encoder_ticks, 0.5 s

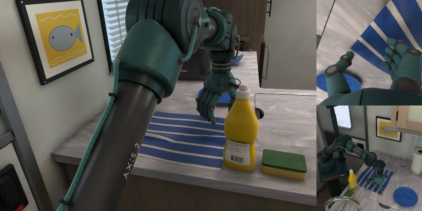R joints -35 44 67 -1 70 -140, 585 393 953, -2 0 -100, -100 7 2, 75, tips 0 -48 145, 35 46 146, 12 46 147, -12 46 147, -35 46 146. Camera 104 -190 1331, 37 83 -41, 90 -44 -8
1655,2545,2807,2032,2850,454,75,0,-48,145,35,46,146,12,46,147,-12,46,147,-35,46,146

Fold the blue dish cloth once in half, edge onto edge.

1659,2558,2830,2019,2820,468,77,0,-49,144,35,46,146,12,46,147,-12,46,147,-35,46,146
